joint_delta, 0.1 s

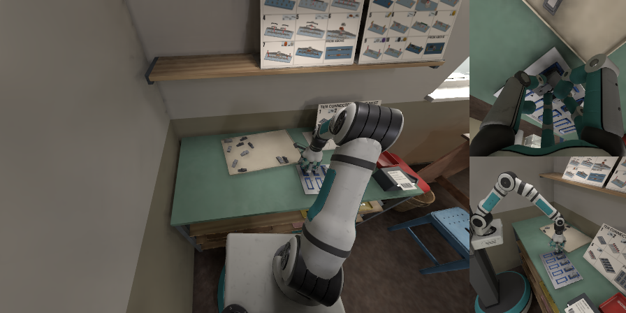R joints 23 39 96 -5 46 71, 568 -229 54, -5 -4 -100, -1 -100 4, 22, tips 0 -17 147, 25 -8 108, 11 15 150, -12 17 149, -25 -9 108. Torso joints 652. Base. Camera 20 186 794, 64 1 -77, 1 -100 0

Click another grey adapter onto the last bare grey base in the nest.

R500505500500495500485t500506498i500500500m498495498r501498499l500500501 B500500500
